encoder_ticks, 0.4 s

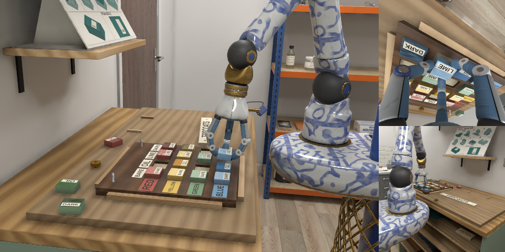R joints -44 14 -3 122 0 36 -48, 365 264 66, 11 8 -99, 0 100 8, 38, tips 0 -26 146, 25 14 147, -24 13 147. Torso joints 544. Base. Camera 334 1241 418, 12 -95 -28, -99 -14 3
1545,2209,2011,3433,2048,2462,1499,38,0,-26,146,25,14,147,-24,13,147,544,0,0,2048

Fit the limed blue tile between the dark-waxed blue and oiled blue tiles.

1570,2210,2020,3451,2080,2436,1458,23,0,-24,146,20,12,145,-18,12,146,544,0,0,2048
